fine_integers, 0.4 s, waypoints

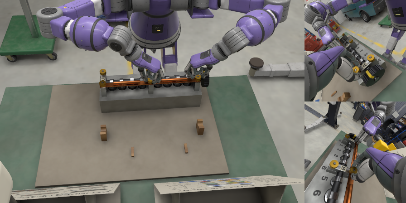R 426 -65 158, 0 -1 -100, 18 98 -1, 19, tips 14 31 123, 24 66 125, 6 63 125, -10 42 57. L 419 124 159, 0 1 -100, 20 98 1, 25, tips 17 -27 124, 24 -65 124, 7 -68 125, -10 -40 59. Base. Camera 1261 -134 1001, -65 6 -76, 8 100 1
42626,-6519,15792,2861,31284,-158,1858,1367,3105,12349,2352,6585,12495,625,6340,12455,-1034,4210,5688,41932,12356,15929,-3189,-31210,-164,2526,1666,-2655,12390,2350,-6540,12443,662,-6823,12454,-993,-4005,5867,0,0,0

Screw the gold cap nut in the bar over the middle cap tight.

42554,-6413,15880,7603,30503,-99,2324,1458,2951,12374,2362,6898,12506,627,6653,12476,-1028,4131,5763,41741,12363,15982,8741,-30174,61,1961,1452,-2948,12489,2350,-6358,12543,662,-6422,12554,-992,-3998,6633,1,0,0
